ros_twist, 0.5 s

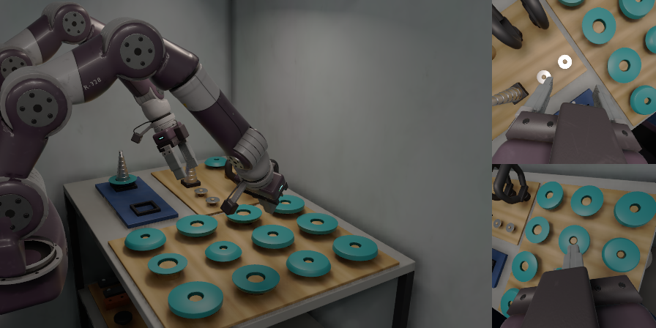R 573 -143 131, 51 37 -78, 46 -88 -12, 0. L 519 191 121, 31 -31 -90, -72 -70 -1, 79. Base. Camera 24 -967 579, 48 81 -33, 86 -51 1

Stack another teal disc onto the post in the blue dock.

right_twist: {linear: {x: 0.112, y: 0.187, z: -0.077}, angular: {x: 0.17, y: -0.14, z: 0.04}}
right_gripper: {position: 0.000}
left_twist: {linear: {x: 0.092, y: -0.174, z: -0.067}, angular: {x: 0.05, y: 0.05, z: -0.37}}
left_gripper: {position: 0.079}
cmd_vel: {linear: {x: 0.000, y: 0.000}, angular: {z: 0.000}}
